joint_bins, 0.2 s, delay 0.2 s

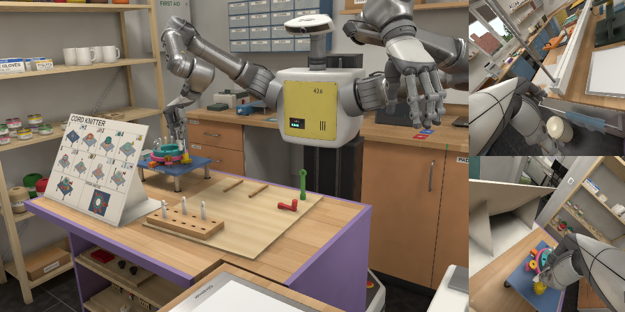R joints 123 64 -116 104 -82 97 -45, 539 -281 1038, -3 2 -100, 10 -99 -2, 0, tips 17 41 134, 18 58 135, 7 48 73, -11 45 64. L joints 90 77 -61 94 69 -102 74, 681 465 1195, 0 0 -100, -72 -69 0, 104, tips 9 10 133, 25 -112 135, 6 -113 135, -11 -113 131. Torso joints 632. Base. Camera 1480 651 1362, -77 -57 -30, -58 81 -5

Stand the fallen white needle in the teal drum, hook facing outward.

120 127 123 106 158 142 174 0 127 126 129 127 130 129 128 128 128 128 128 128 128 128 128 128 128 128 128 255 128 128 128 128 128 128 128 128 128 128 128 128 128 128 128 128
